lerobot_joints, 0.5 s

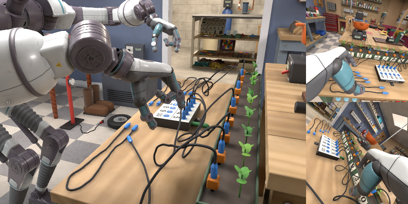R joints 101 55 -55 89 95 -52 -39, 887 -274 141, 33 14 -93, 48 83 29, 50, tips 21 10 153, 21 107 155, 9 54 92. L joints 93 82 -52 126 69 -48 80, 692 286 192, 18 -62 -76, -96 -28 0, 50, tips 21 -9 153, 21 -106 154, 8 -54 93. Torso joints 284. Base. Camera 1084 -857 409, -35 86 -37, 93 37 0
{"right_j1.pos": 101.1, "right_j2.pos": 54.8, "right_j3.pos": -54.9, "right_j4.pos": 89.2, "right_j5.pos": 95.5, "right_j6.pos": -51.7, "right_j7.pos": -38.7, "right_grip.pos": 42, "right_thumb_x.pos": 21.5, "right_thumb_y.pos": 9.9, "right_thumb_z.pos": 153.3, "right_index_x.pos": 20.9, "right_index_y.pos": 107.0, "right_index_z.pos": 154.5, "right_middle_x.pos": 8.8, "right_middle_y.pos": 54.3, "right_middle_z.pos": 92.4, "left_j1.pos": 92.9, "left_j2.pos": 81.7, "left_j3.pos": -52.2, "left_j4.pos": 126.5, "left_j5.pos": 69.0, "left_j6.pos": -47.6, "left_j7.pos": 80.5, "left_grip.pos": 42, "left_thumb_x.pos": 21.3, "left_thumb_y.pos": -9.4, "left_thumb_z.pos": 153.4, "left_index_x.pos": 21.2, "left_index_y.pos": -106.0, "left_index_z.pos": 154.4, "left_middle_x.pos": 8.2, "left_middle_y.pos": -54.2, "left_middle_z.pos": 92.9, "t1.pos": 283.8, "forward.pos": 0.0, "left.pos": 0.0, "turn_left.pos": 0.0}

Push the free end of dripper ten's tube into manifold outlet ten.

{"right_j1.pos": 101.8, "right_j2.pos": 53.6, "right_j3.pos": -56.0, "right_j4.pos": 86.2, "right_j5.pos": 103.8, "right_j6.pos": -59.9, "right_j7.pos": -26.6, "right_grip.pos": 42, "right_thumb_x.pos": 21.5, "right_thumb_y.pos": 9.8, "right_thumb_z.pos": 153.2, "right_index_x.pos": 20.9, "right_index_y.pos": 106.7, "right_index_z.pos": 154.5, "right_middle_x.pos": 8.8, "right_middle_y.pos": 54.5, "right_middle_z.pos": 91.7, "left_j1.pos": 92.9, "left_j2.pos": 81.7, "left_j3.pos": -52.2, "left_j4.pos": 126.5, "left_j5.pos": 69.0, "left_j6.pos": -47.5, "left_j7.pos": 80.5, "left_grip.pos": 42, "left_thumb_x.pos": 21.9, "left_thumb_y.pos": -9.6, "left_thumb_z.pos": 153.2, "left_index_x.pos": 21.3, "left_index_y.pos": -106.1, "left_index_z.pos": 154.4, "left_middle_x.pos": 8.1, "left_middle_y.pos": -53.7, "left_middle_z.pos": 92.5, "t1.pos": 284.5, "forward.pos": 0.0, "left.pos": 0.0, "turn_left.pos": 0.0}
